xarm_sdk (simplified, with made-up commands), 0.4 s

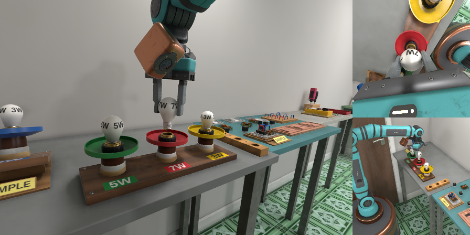R 611 33 905, 0 0 -100, -79 -61 0, 50. Camera 226 237 978, 84 -50 -21, -50 -87 5
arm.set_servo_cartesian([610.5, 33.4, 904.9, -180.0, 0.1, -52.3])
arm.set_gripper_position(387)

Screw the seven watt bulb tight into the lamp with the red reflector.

arm.set_servo_cartesian([610.7, 33.0, 883.8, -180.0, 0.1, -52.3])
arm.set_gripper_position(350)
